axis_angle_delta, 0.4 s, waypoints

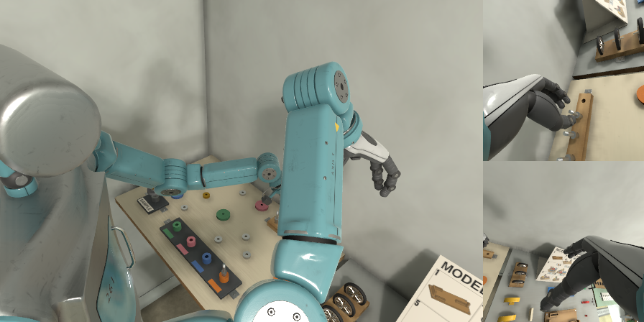R 553 -30 1295, 0 0 -100, 100 0 0, 96, tips 15 -12 123, 21 106 124, 4 106 125. L 615 267 900, 0 -1 -100, -96 28 0, 26, tips 15 -27 125, 24 -67 125, 6 -67 125. Base. Camera 261 -415 1670, 19 79 -59, 98 -22 3

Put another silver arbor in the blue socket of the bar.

right position: 0.0 0.0 0.0
left position: 0.7 0.2 -0.6; rotation: 0.21 -0.63 -0.75 0.8; gripper: 2.5; thumb: 0.0 0.0 0.0; middle: 0.0 0.0 0.0
base: 0.0 0.0 0.0
